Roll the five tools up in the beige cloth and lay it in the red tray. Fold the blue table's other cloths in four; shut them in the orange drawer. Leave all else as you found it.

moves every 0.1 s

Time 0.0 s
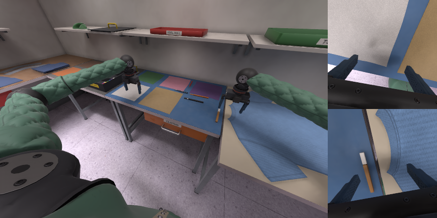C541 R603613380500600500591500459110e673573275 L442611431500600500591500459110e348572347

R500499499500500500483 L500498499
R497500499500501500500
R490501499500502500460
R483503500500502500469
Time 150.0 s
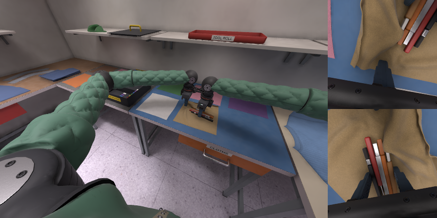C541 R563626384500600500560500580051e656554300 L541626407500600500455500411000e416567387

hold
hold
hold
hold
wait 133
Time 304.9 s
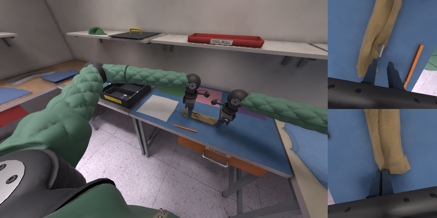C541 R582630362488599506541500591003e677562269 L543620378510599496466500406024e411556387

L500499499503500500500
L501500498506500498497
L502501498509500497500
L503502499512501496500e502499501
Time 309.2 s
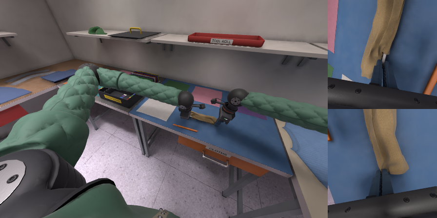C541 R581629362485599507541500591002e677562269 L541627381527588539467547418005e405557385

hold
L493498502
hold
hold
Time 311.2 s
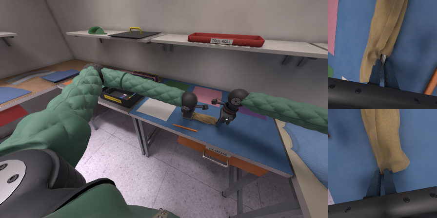C541 R582629362487599506541500591018e677562269 L544627380525588540468547418010e409558386

hold
hold
hold
L499498499
R500497499 L498494497
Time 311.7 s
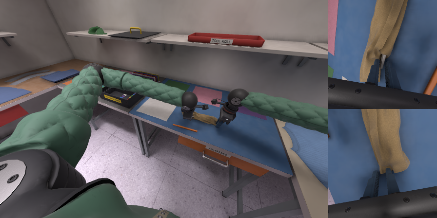C541 R582629362487599506541500591018e677562269 L544626380525588540468547418015e409558386

R501495499500500500503 L497489495500500500505
R501493499e499501502 L495484493e498492500
R501492498500500500505e499496502 L493482493499501500514e495491500
R502491498e500498500 L491486498495501501500e490492498
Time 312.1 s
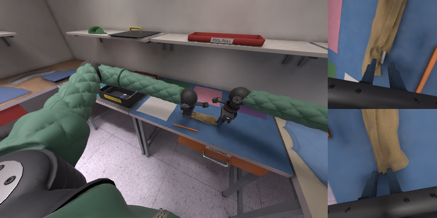C541 R583626361487599506541500591023e678560269 L542620377525588540467546418029e407554386

R502490499500500500505e500499500 L490491503491502501510
R502492500e499500502 L489497506488503502500
R502493501500500500513 L487500509487503502510
R502492502501500501500 L487499510487503502500
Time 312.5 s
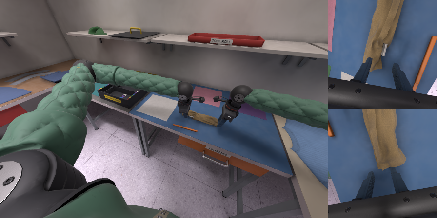C541 R584624362487599506541500591041e678559268 L537619380524594525463532413049e400553384

R502491503502500502514 L487498511486503502510
R502492503501500503500 L488499509486503503500
R503493504501500503511 L488498509487503503508
R503494504501500503500 L488498509488502502500
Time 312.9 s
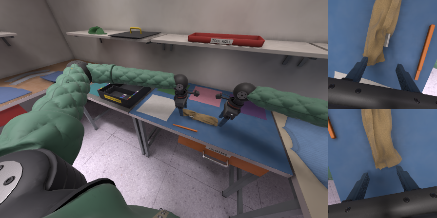C541 R585621364483598507541500591066e679559266 L532619384521598505459513410067e395553382

R503495503501500502504 L489499508489502502503
R502495502501500501500 L492499505492502501500
R501496501501500501500 L495498503495501501500
L497498502497501501500
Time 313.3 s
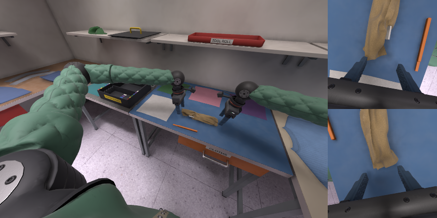C541 R586620365481598509541500591070e679559265 L529619387519598492456501410070e393554380

hold
L500499499500500500500
hold
R500499499500500500494 L500499499501500500494
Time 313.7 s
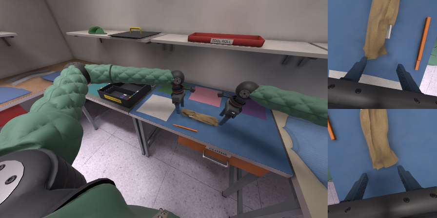C541 R586620365481598509541500591070e679559265 L528619387519598491456500410070e393554381

R500499499500499499500 L501500498502501501500e508497504
R499501499499498497483 L502501497502501502484e511496505
R498502498498497496500 L503502497503502504500e514498506
R498502498498496495489 L504503496505504504489
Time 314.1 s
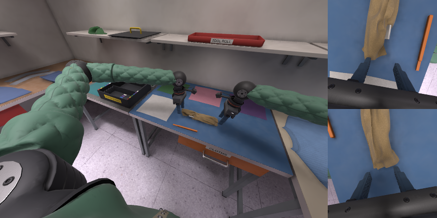C541 R585621365485599506538500593043e679558267 L529621387515599494454501411044e395552382

R498503498498496494500 L505504495506504504500
R498503498498496493489 L504504495505504505490
R498503499498496494500 L504504496505504505500
R498503499498496494489 L504504496505504505489
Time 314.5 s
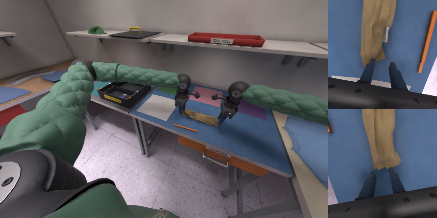C541 R585622364493600503532500595021e676557272 L531623385508600501448505415023e401551384

R498504498498496494500 L504505496505504505500
R498505498498496494500 L504506496505504504500
R498508499 L504510496
R497511499e495505508 L503512497501501501500
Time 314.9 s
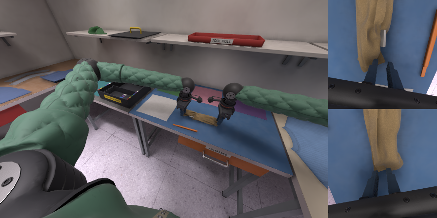C541 R584626364500600500528500596020e674556276 L533627384504600506444507417022e406551385

R498511499 L502511498e509507503
R499507499 L502507499
R500501499500500500497 L501502499
hold
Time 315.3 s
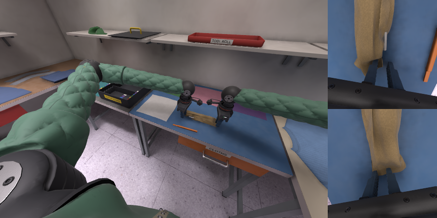C541 R583629364500600500528500596020e673557277 L533630384503600506444507418022e407553386

hold
L500500499500500500497
hold
hold
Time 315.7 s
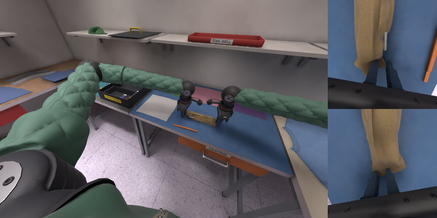C541 R583629364500600500528500596017e673557277 L533630384503600506444507418019e407553386

R500499500
R500500500500500500497 L501500500500499500494
R500500499
R500499499501500500496 L501500500500500500497
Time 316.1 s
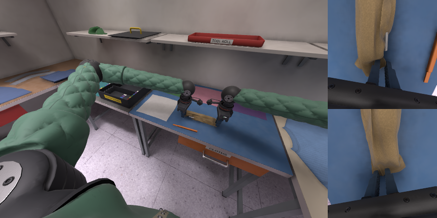C541 R583629364500600500528500596010e673557277 L534630384503600506444507417010e408553386

R500499499 L501500501
R500499499500500500497 L501500501500500500497
L501500501
L501500500
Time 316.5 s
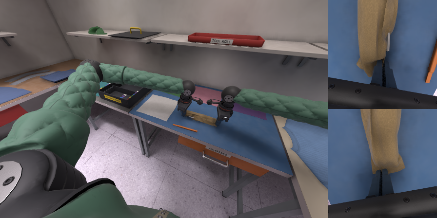C541 R583629364500600500528500596003e673557277 L534630385504600506444507417004e408553386

L501500500
R500499499500500500495 L501500501500500500495
L501500501
L501500501
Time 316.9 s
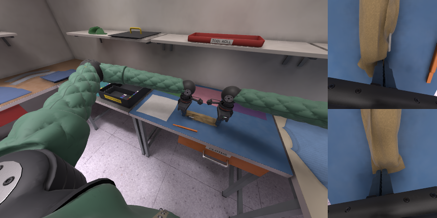C541 R583629364500600500528500596002e673557277 L535630386503600506444507417002e408553386

hold
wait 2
R500497499 L500498500
R500494499 L500494500
R500491499 L500490501
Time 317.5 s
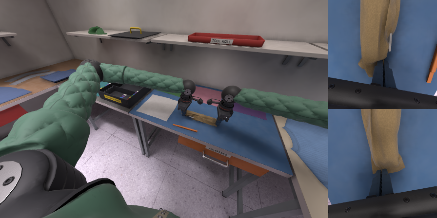C541 R583629364500600500528500596002e673556277 L535629386503600506444507417002e408553386

R500488499 L499487500
R499488499 L499487500
R499490499 L499488500
R500492499 L499491500
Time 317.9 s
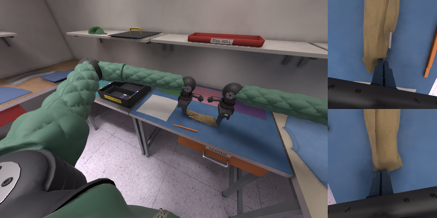C541 R583625364500600500528500596002e673555277 L534625386504600506444507417002e408551386

R500494499 L499494500
L500496499
hold
hold
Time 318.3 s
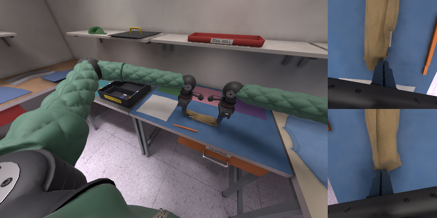C541 R583623364500600500528500596002e673554277 L534623386504600506444507417002e407550386

hold
R501496500500501500500 L499496501499499501500
R502493502500503500500 L499493503499497501500
R502490503500505500500 L499489505498496501500
R502489504500506500500 L499487506498495501500
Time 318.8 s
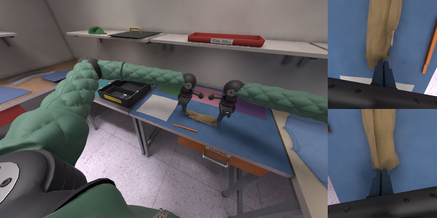C541 R584621365500600500532500595002e673553277 L534621388502600504447505415002e407549386

R502487505500506500500 L498485507498494501500
R502487505500506500500 L498485507498494501500e504496501
R503486506500507500500 L499486507497494501500e504493501
R503486506500506500500 L499486507497495501500e504495501
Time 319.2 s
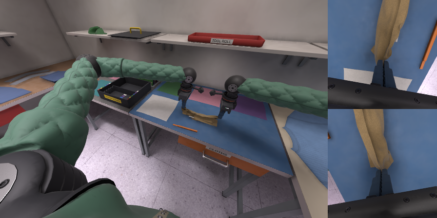C541 R585616368500600500541500591002e673551278 L533615391501600501454501411002e407546386

R504486506 L500486508499497501500
R503485507501501500500 L501484510
R503485507 L501485510
R504484508 L501486510
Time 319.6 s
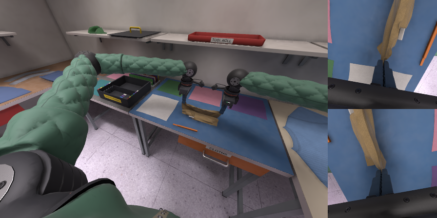C541 R586610371500600500543500590002e672548278 L533609395500600500457500410002e408543385

R504484507 L501487509
R503486506 L501487508
R502490505e496496506 L501489506
R502493503 L501492504
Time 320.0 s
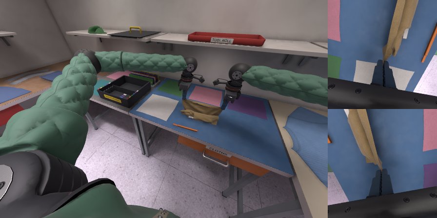C541 R588605374500600500543500590002e672546279 L534605399500600500457500410002e408542385

R501496501
hold
R500498499
hold
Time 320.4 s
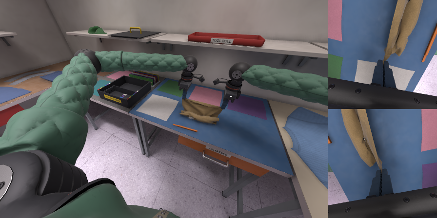C541 R588605375500600500543500590002e671546279 L534604400500600500457500410002e409541386

hold
hold
hold
hold
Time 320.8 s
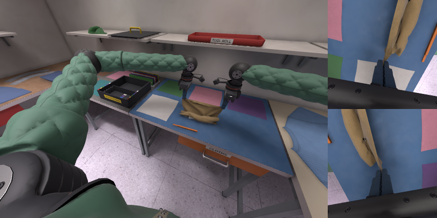C541 R588604375500600501543500590002e671546279 L534604400500600500457500410002e409541386

hold
hold
R500497499 L499496499
R500495498 L499494499
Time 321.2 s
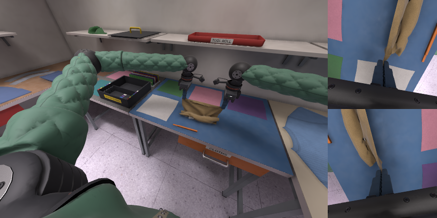C541 R588604375500600500543500590002e671546279 L534604400500600500457500410002e408541385

R500492498 L499492499
R500490498 L499491498
R500489498 L499490498
R500490498 L499490499
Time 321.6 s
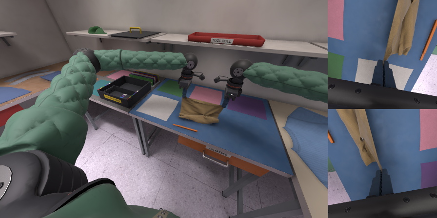C541 R588601374500600501543500590002e672544279 L534601400500600500457500410002e408540385

R500490498 L499490499
R500490498 L499490499
R500490498 L499490499
R500491498 L499491498
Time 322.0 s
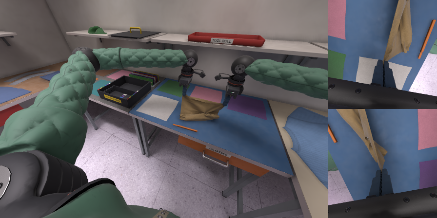C541 R588598374500600501543500590002e672543279 L533597400500600500457500410002e408539385

R500493498 L500493498
R500495499 L500494499
R501497499
hold
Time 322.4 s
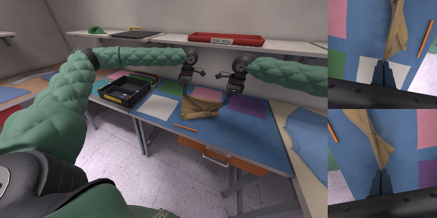C541 R588596374500600501543500590002e672542279 L533596399500600500457500410002e408538385

hold
hold
hold
R501502502498500500500 L501502501498500501500
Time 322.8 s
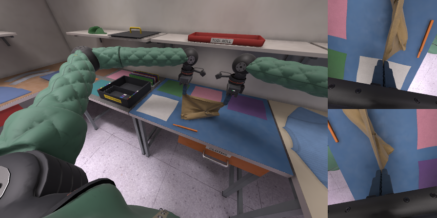C541 R588596374500600500543500590002e672542278 L533596399500600500457500410002e408538385

R502507505496500501500 L502507505496500502500
R504513509494500503500 L504512509494500503500e515506505
R506515511493501503500 L506514510493500503500
R507516511493500503500e492511513 L506515510493500504500
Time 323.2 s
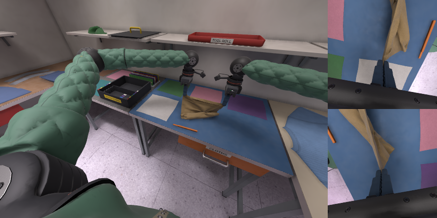C541 R590602378496600491543510590002e669545282 L535601403496599490457489410002e412540386

R506516511493500504500 L505516510493500504500
R505516510493500504500 L505516510493500504500
R505517510493500503500 L505516510493500504500
R505518510493500503500 L505518509493500503500
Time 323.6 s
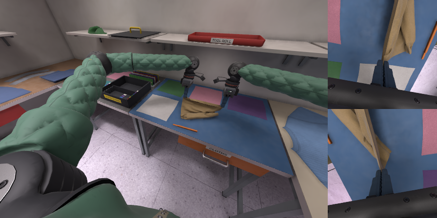C541 R592610383490598480542522588002e666550287 L537609408490597479458477412002e419544388

R504519509494500503500 L505518508494500503500
R504518508494500503500 L504518508495500503500
R504519508494500503500e487515516 L504519507494500503500
R504519508494500503500e487514516 L504519507494500503500
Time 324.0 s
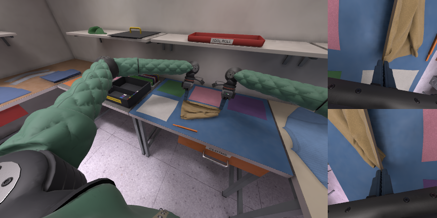C541 R594619387486595471541532585002e663556291 L539618412486595471459467415002e425550389

R504518507494500503500e486516516 L503519507494500503500e523515504
R503518507494500503500e486517516 L503518506495500503500e524515502
R503513506495500502500 L503512506496500503500e521511502
R502512504496500501500 L502513503496500502500e520514502
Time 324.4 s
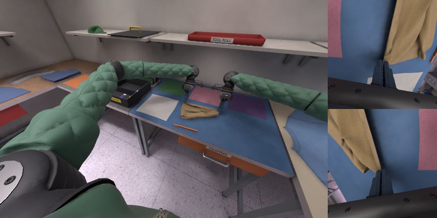C541 R595625390482591463540541582002e659559295 L540625415482591463461459418002e432554390

R501506503498500501500 L502506503497500501500
R500503501 L501502501
L500500499
hold
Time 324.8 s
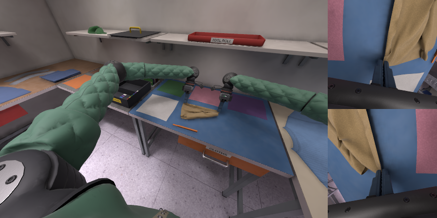C541 R595627391482591462539542582002e658561296 L541627415482591462461458418002e434556390

hold
hold
R500498498500500500510
R499497497500500500512
R499497496
